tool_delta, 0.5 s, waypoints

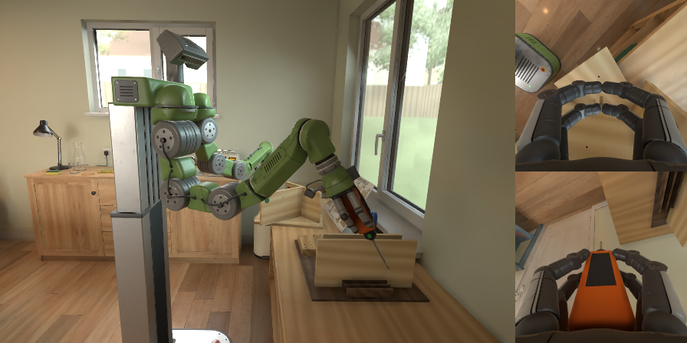R 262 270 696, 52 83 -19, 34 0 94, 30, tips 19 -23 145, 18 24 145, -18 26 146, -18 -25 146. L 58 477 1726, 2 100 -3, 71 1 71, 0, tips 18 8 130, 18 -6 130, -18 -7 131, -18 9 131. Base. Camera 1362, 0 20 98, 100 -1 0

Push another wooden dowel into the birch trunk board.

R500499499500500500485t499535481i501450465m501450471r501550469 L504501601500501499501t500499499i500501499m500505498r500496497 B500500500
